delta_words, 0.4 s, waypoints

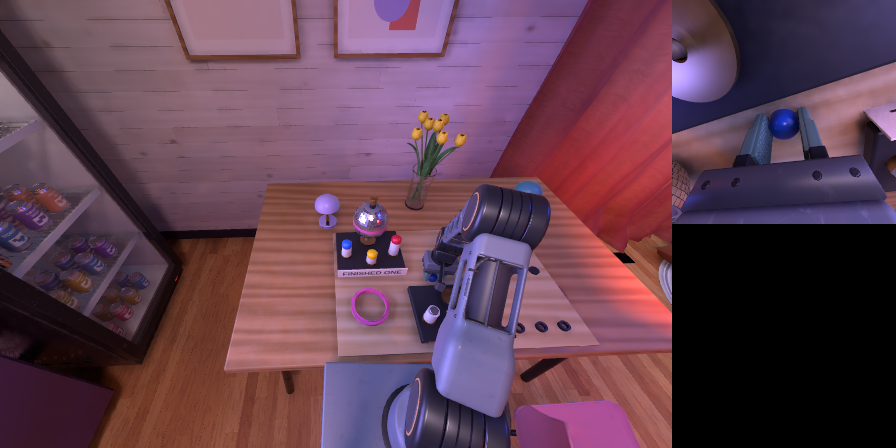R 335 749 459, 0 100 0, -99 0 12, 34. Base. Camera 776, 0 73 68, 100 0 0

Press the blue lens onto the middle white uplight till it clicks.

R left 3 up 14 near 1 tipaway 0 close 32 B500500500
